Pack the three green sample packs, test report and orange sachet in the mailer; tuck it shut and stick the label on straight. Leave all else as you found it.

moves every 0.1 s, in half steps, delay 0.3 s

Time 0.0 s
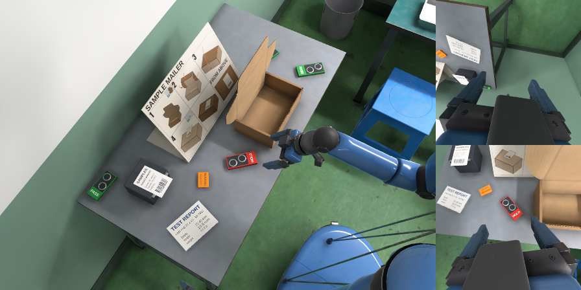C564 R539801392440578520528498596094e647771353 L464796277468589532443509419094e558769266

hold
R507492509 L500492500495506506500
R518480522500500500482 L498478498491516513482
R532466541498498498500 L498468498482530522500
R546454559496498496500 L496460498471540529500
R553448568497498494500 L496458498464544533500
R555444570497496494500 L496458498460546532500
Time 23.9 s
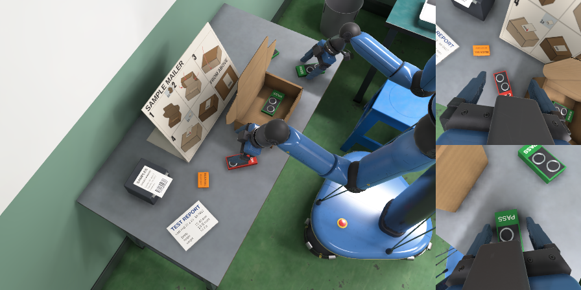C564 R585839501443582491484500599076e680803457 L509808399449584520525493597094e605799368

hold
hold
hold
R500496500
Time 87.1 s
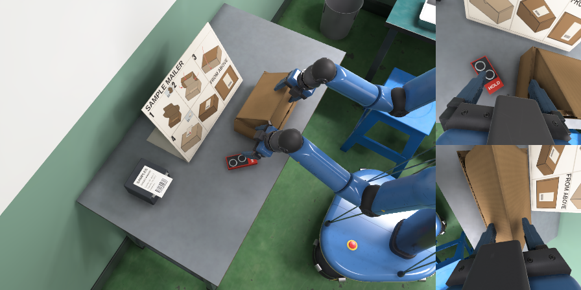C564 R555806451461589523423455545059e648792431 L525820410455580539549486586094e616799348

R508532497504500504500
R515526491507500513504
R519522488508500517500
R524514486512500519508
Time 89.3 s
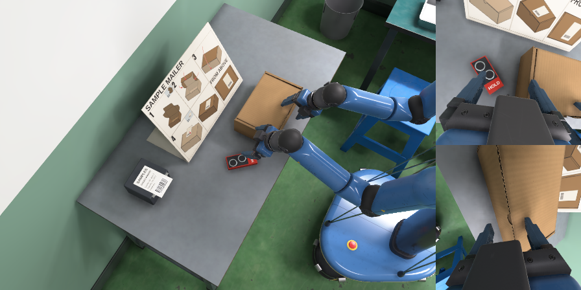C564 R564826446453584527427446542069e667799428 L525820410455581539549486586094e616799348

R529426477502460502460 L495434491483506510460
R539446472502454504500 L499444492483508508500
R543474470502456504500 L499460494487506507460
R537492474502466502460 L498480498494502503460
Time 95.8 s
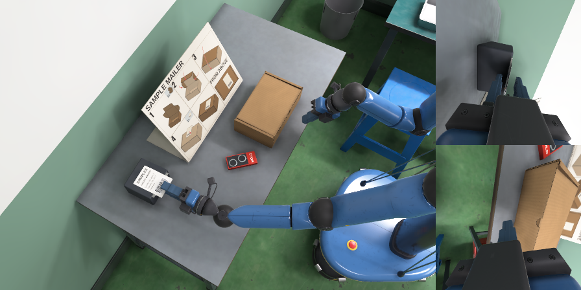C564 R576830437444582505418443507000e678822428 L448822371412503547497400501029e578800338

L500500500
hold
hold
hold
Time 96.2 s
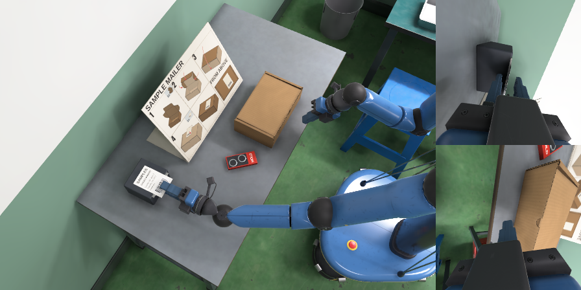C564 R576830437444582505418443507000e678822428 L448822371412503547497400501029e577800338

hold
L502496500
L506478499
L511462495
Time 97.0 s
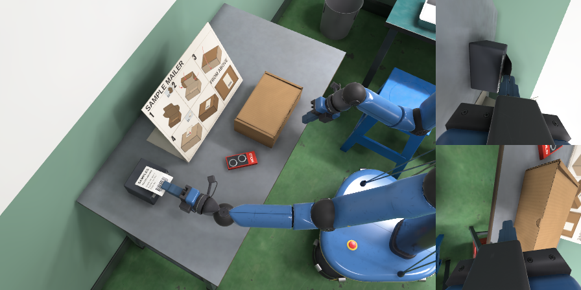C564 R576830437444582505418443507000e678822428 L449817371412503547497400501000e580802338

hold
hold
R496480502494506499500 L521490510
R487458505484512500500 L546480521498500498500
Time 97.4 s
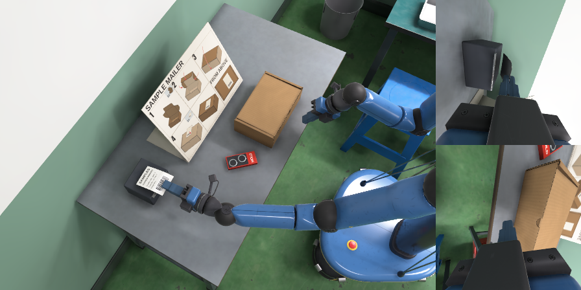C564 R576830437444582505418443507000e678822428 L450814370412503547497400501000e582803338

R472440513474522501500 L569470533
R458430520466532499500 L586462543498502498500
R445432526458538498500 L597462552498502496500
R434442533456540495500 L601466559498500496500
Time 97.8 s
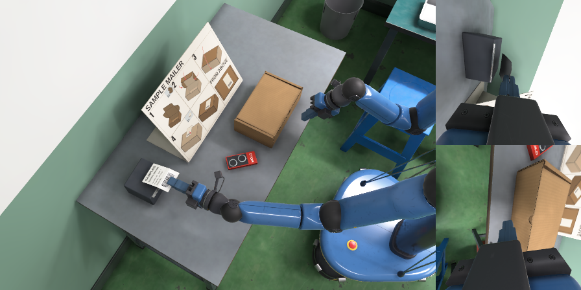C564 R574824438444583502419444517000e674821429 L457811373412505546496400502000e587807338

R430450537454542493500 L602472567498502496500
R428456539455544491500 L601478573497502494500
R427460541457542490500 L599486577497502494500
R425462541461540490500 L596490578498502496500
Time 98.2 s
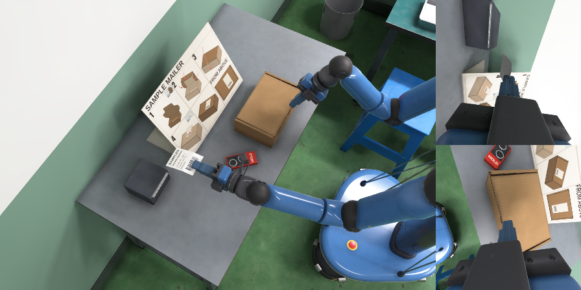C564 R563811443445583494427455551000e654814435 L476804383412508547493400503000e604816341

R434468535469532491500 L594496582496504496500
R447474529477524492500 L594500586497504494500
R464482520484516494500 L592504586497502494500
R479488512492510497500 L590506586497502494500
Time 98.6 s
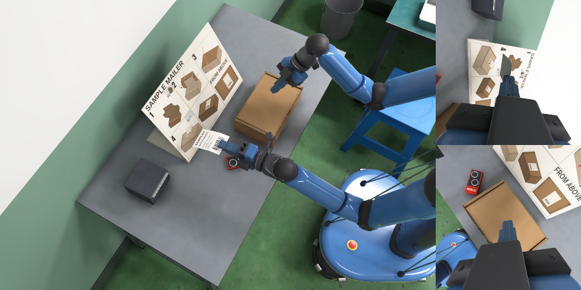C564 R544801453448584482449486585000e637802444 L500800402413513547488401506000e618821343

R489494505496504500500 L589506588497502494500
L589506588496502496500
R500500500 L587508587498502496500
L586508585498502496500
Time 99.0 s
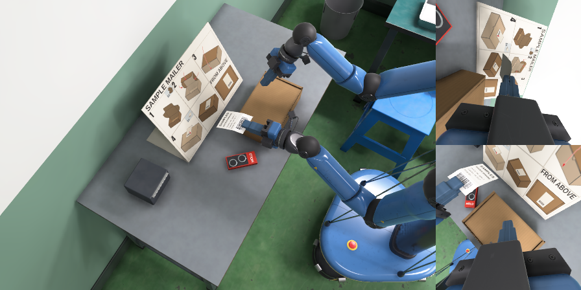C564 R537797457450584479458498591000e629794448 L521801421414519548483402509000e626822344

L573504572498502496500
L560504558498502496500
L542504541
L526504525
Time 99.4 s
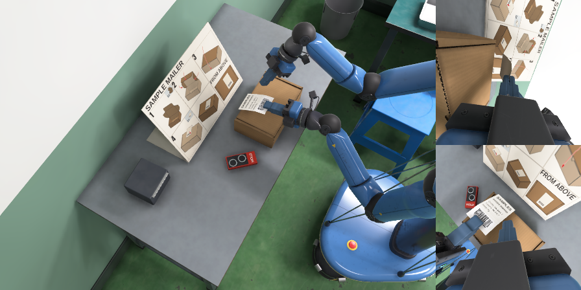C564 R537797457450584478458498591000e629794449 L538803438415522548481402510000e628821349

R500498500 L513514511
L506526503500502502500
L504532498502502502500
L504532496504500504500
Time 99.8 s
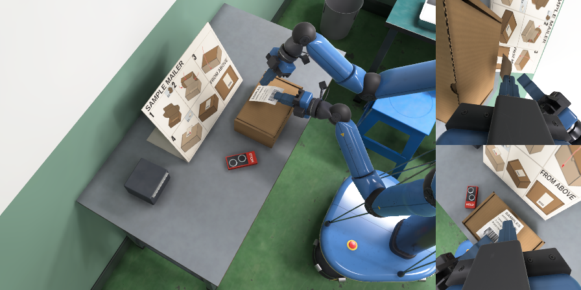C564 R537798457450584478458498591000e629794449 L548804448416524549479403511000e629821353

L507530495503500506500
L511530495503500506500
L509524495505500507500
L507522495505500509500
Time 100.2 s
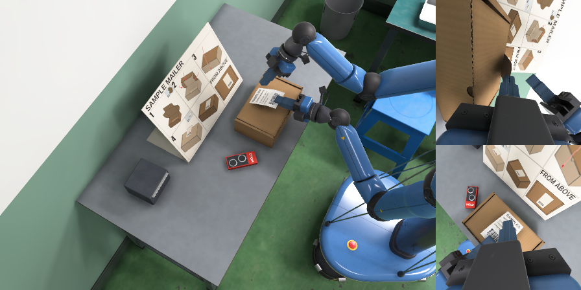C564 R537797457450584478458498591000e629794449 L549811448415521549482402510000e631821350

L506512497
hold
L500500500
hold
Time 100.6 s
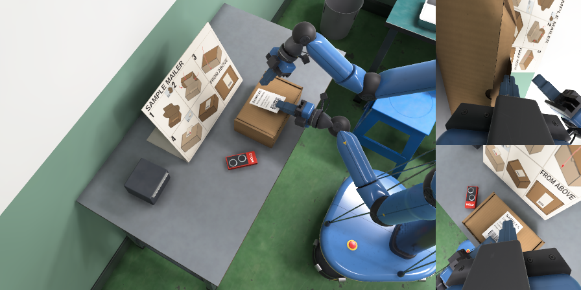C564 R537797457450584478458498591000e629794449 L551816447414514550487401507000e633822346

R500502500
R494518497
R488538495
R483556492
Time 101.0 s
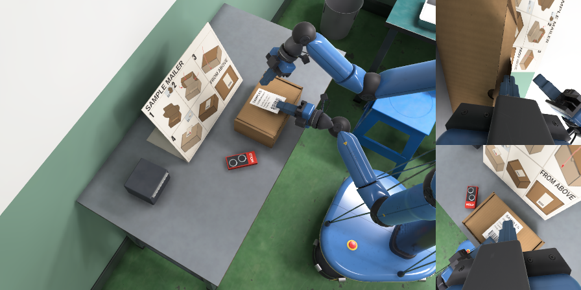C564 R537797457450584478458498591000e629794449 L551817447414514550488401507000e633822345

R479564492502500500500
R485560492
R490550495
R496536498
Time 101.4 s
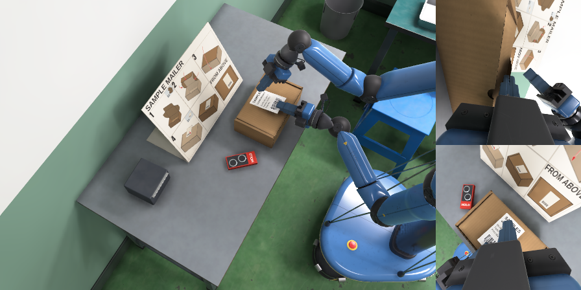C564 R534805456450584478458498591000e630795447 L551817447414514550488401507000e633822345

R500526500
R500514500
R500504500500502500500
hold
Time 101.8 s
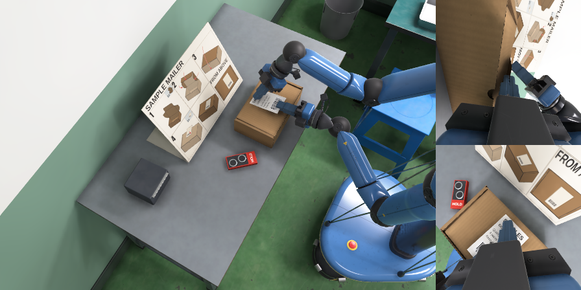C564 R532817455450584479458497591000e632798446 L551817447414514550487401507000e633822345

R500502500500500500500
hold
R500504500
R500506500
hold
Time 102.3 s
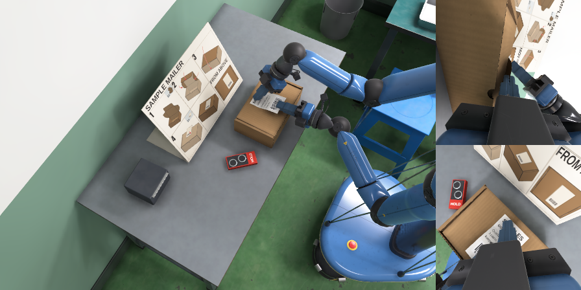C564 R532818455449584480459497591000e633798445 L551817447414514550488401507000e633822345

R500508500
hold
hold
L500500500500500500510
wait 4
L500500500
hold
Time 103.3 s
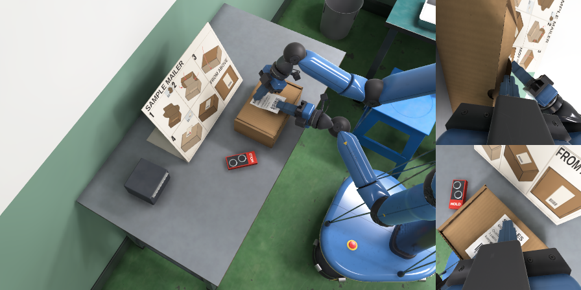C564 R532818455449584479458497591000e633799445 L551817447414514550488401507000e633822346

hold
L506498497
L519496488
L536492478
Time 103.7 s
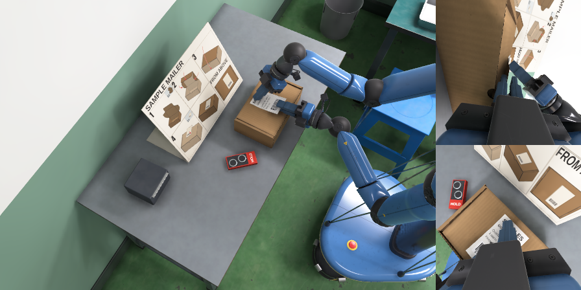C564 R532818455449584479458497591000e633799445 L551816447414514550488401507010e633822345

L551486469
L558482466
L556480468
L545484474
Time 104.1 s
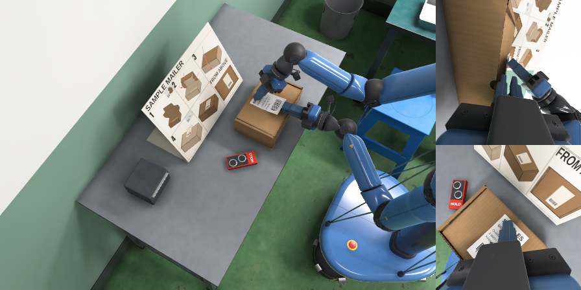C564 R532818455449584479458497591000e633799445 L556815444414514550488401507010e635823342

L530488481
L517492490
R500510500
hold
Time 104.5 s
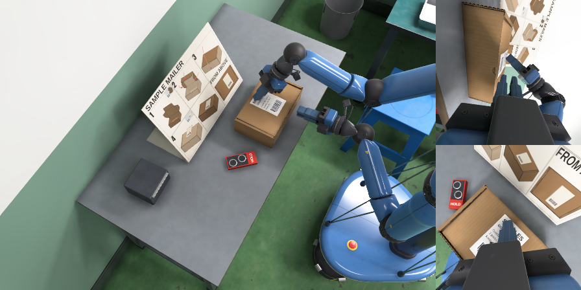C564 R532818455449583479458497591000e633799445 L569811436415514550488401507010e638823333

hold
R500508500
hold
L498502502
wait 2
R502500498500506498500 L488502483496500496500
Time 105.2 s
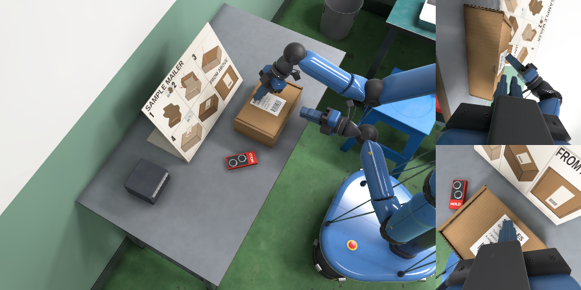C564 R532818455449584479458497591000e633799445 L570810435414514550488401507010e639823331

R506494499500512498500 L476504461493500487540
R513492495498526500500 L462506436486498476540
R519494492498540502500 L454508415479498466540
R523498490498544500500 L452508405476498457540
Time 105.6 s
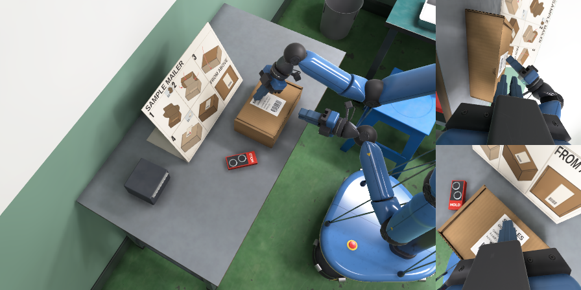C564 R532818455449584480460497592000e633799445 L569811434415516550486401508010e639823330

R523500492498546500500 L450508400473498453540
R521502494500546500500 L450510400471500453540
R521504494500542500500 L452510405472500455540
R513512495498526500500 L457506413478498462530
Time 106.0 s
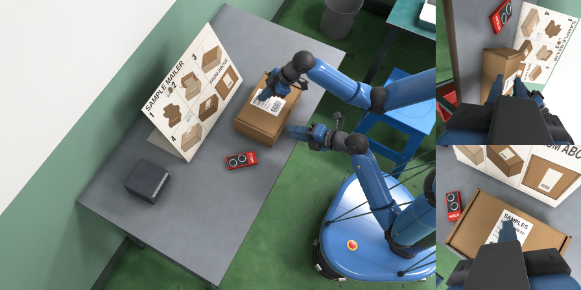C564 R536817453445584496490499599000e637803441 L558813413423548543458412523033e641823328

R504516498 L466502424481498470500
R502512500 L474502443486498478500
R502510500 L480504464491496485500
R506502497 L488502483
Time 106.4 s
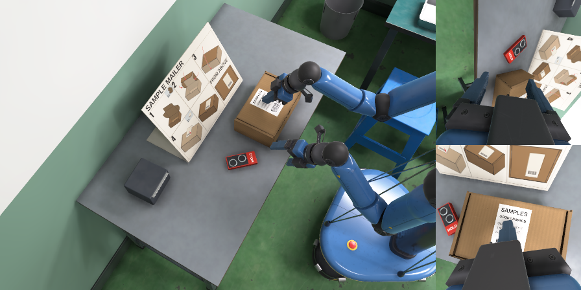C564 R540818452445583509515500599000e641807436 L549814393443575533434434537084e632823338

R515496491 L494500495
R534494479
R549496471
R536508478 L502498498
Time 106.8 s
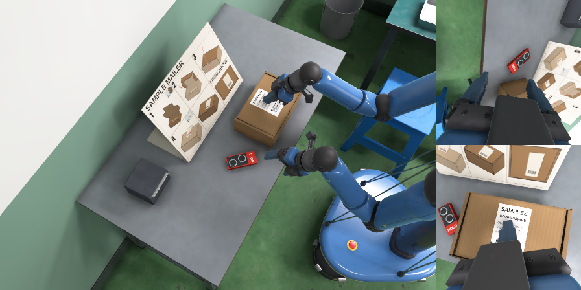C564 R541818452446583509515500599000e642807435 L545814386450582528428442539084e625822342

R511516493
R498512500
R498510502500500498540
R498502502500502498540
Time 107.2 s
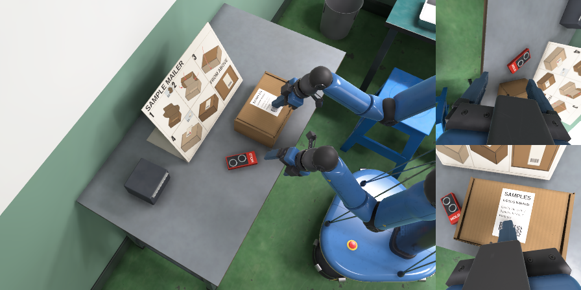C564 R549819447445583509515500599000e648811433 L545814386449582528428442539084e625822342

R498494502500506498540
R496494504500516500540
R498496504500524502536
R500498502500518500500
